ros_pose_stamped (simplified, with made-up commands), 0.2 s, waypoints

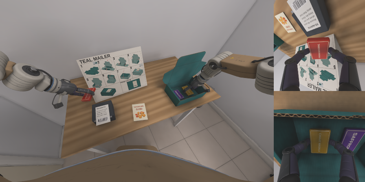R 531 -397 885, 16 6 -98, -35 94 0, 49, tips 0 -32 146, 0 33 146. L 387 271 1033, 36 -33 -87, 12 94 -31, 49, tips 0 32 146, 0 -33 147. Base. Head 0 52. Camera 94 0 1435, 62 0 -79, 0 -100 0
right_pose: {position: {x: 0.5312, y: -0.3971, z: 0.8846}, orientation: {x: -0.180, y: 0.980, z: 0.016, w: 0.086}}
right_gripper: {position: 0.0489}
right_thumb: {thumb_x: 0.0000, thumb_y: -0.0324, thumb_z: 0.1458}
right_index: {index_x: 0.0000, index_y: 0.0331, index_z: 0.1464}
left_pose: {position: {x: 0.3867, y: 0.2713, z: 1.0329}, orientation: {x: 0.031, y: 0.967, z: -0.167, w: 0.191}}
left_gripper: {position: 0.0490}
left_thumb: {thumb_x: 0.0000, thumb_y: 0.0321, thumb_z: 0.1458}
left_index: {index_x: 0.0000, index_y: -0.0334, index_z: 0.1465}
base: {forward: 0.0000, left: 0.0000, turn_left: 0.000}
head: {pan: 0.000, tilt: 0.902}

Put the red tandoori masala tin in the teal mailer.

right_pose: {position: {x: 0.5302, y: -0.3973, z: 0.8799}, orientation: {x: -0.179, y: 0.980, z: 0.016, w: 0.087}}
right_gripper: {position: 0.0343}
right_thumb: {thumb_x: 0.0000, thumb_y: -0.0148, thumb_z: 0.1410}
right_index: {index_x: 0.0000, index_y: 0.0072, index_z: 0.1386}
left_pose: {position: {x: 0.3800, y: 0.2279, z: 1.0398}, orientation: {x: 0.030, y: 0.962, z: -0.193, w: 0.190}}
left_gripper: {position: 0.0344}
left_thumb: {thumb_x: 0.0000, thumb_y: 0.0145, thumb_z: 0.1409}
left_index: {index_x: 0.0000, index_y: -0.0065, index_z: 0.1386}
base: {forward: 0.0001, left: 0.0000, turn_left: 0.000}
